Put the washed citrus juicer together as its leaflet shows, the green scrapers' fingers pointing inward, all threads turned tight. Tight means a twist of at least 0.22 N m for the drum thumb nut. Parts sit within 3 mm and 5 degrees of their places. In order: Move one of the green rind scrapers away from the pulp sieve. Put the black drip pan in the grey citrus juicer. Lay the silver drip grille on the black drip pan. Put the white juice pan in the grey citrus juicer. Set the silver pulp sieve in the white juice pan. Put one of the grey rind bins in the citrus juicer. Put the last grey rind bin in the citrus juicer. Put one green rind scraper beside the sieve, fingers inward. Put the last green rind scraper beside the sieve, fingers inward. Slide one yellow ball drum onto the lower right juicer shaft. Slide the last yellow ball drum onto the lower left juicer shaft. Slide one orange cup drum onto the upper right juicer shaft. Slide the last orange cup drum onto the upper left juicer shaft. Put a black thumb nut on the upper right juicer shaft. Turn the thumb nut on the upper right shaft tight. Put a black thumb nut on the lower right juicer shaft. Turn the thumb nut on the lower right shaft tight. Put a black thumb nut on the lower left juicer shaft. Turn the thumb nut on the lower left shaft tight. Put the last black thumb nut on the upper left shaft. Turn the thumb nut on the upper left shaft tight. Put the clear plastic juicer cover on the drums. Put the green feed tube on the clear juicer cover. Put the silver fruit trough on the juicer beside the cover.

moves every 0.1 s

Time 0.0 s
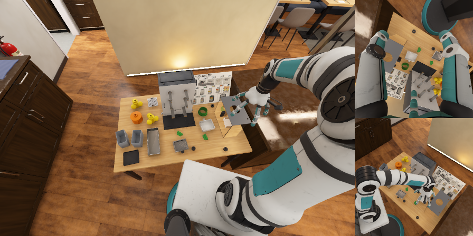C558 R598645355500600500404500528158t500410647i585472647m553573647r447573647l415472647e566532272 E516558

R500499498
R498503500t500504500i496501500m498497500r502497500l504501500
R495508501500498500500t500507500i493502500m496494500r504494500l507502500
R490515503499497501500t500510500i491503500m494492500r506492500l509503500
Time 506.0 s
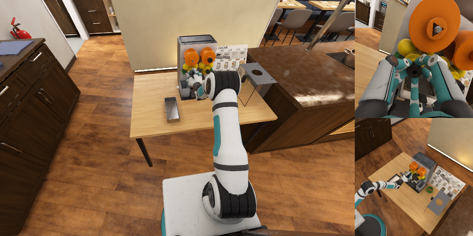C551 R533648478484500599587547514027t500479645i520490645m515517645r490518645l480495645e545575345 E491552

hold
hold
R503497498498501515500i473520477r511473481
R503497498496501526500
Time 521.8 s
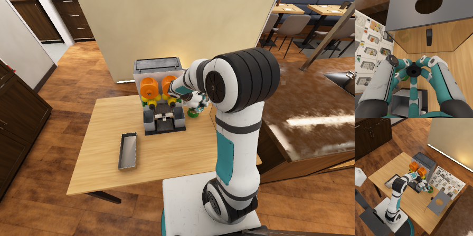C551 R542647394564570531453567443027t500479646i520494646m513518645r487517646l479493646e533539303 E491552

R484487483490479484500
R483487484491479483500
R482488485492479482500
R481489486491479482500
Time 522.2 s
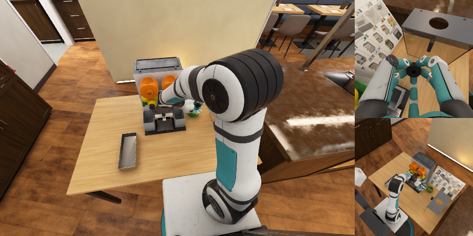C551 R534642387569557544494565424027t500479646i520494646m513518645r487518646l479493646e530537297 E491552

R480489487492480482500
R478488487493480482500
R477489488493480481500
R477490489493480480500
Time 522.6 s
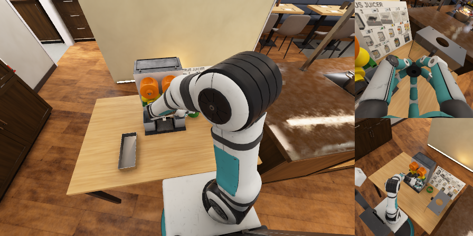C551 R525637383568545558531554422027t500479646i520494646m513518645r487518646l479493646e528536292 E491552

R475490489494480481500
R474490489495480481500
R474491489495480480500
R473492490495481480500
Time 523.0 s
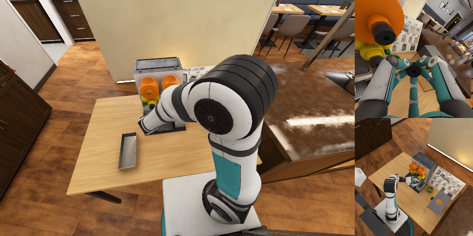C551 R511632379557530576571528436027t500479646i520494646m513518645r487518646l479493646e525536289 E491552

R473493490496481479500
R472493490496481479500
R473493490497481479500
R473494491498481479500
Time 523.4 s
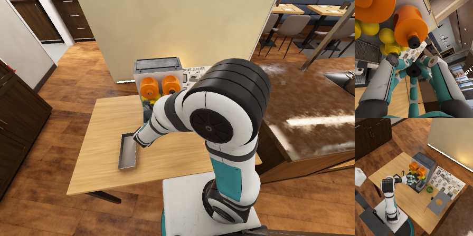C551 R499629375543519588590502456027t500479646i520494646m513518645r487517646l479493646e523536286 E491552

R473495492498481478500
R474495492498482478500
R475495492499483477500
R476496494501484477500t499518489i476507485r519479482
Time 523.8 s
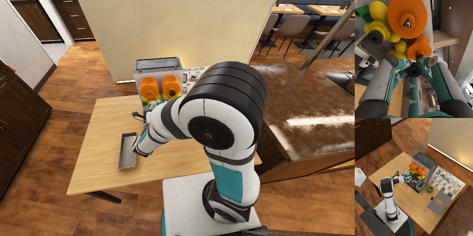C551 R484627372520509598592464485027t500479646i520494646m513518645r487518646l479493646e521536284 E491552

R477497496501484477500
R479497498501484476500
R482497500502485476500t499518489m482480484l527507482
R485497503503487477500
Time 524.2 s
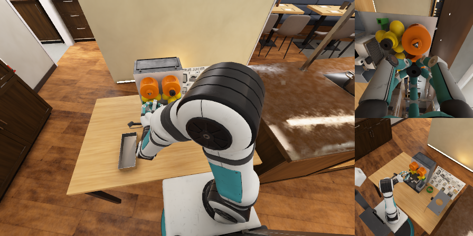C551 R474626371499503600574432503027t500479645i520494646m513518645r487518646l479494646e520536284 E491552

R487498506503488478500t499519489i475508484m481479483r519478481l528507481
R490499510503490481500
R493499514503493486500
R495499517502496492500
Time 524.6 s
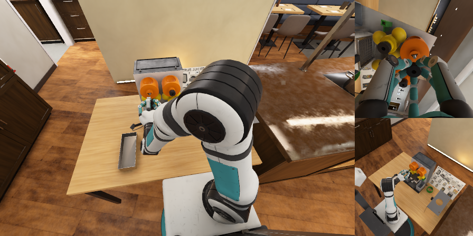C551 R469625377486500599553415508027t500479645i520494646m513518645r487518646l479494646e520536286 E491552

R497498517500498496500
R499498513500499498500
R500499509
R500500505
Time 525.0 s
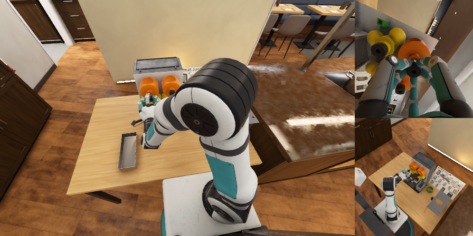C551 R468625382485501599550414508027t500479645i520494646m513518645r487518646l479494646e520537289 E491552

hold
hold
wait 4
R501498501
R500498502
